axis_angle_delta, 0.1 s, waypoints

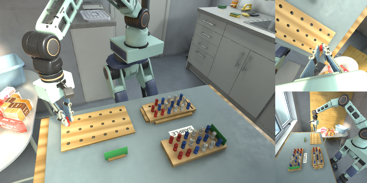R 351 -518 94, 1 0 -100, 50 -87 1, 13. Base. Camera 828 -549 563, -63 46 -63, 56 83 4

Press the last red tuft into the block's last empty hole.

position: 0.4 1.8 0.8; rotation: 0.32 0.66 0.68 0.9; gripper: 0.0
base: 0.0 0.0 0.0
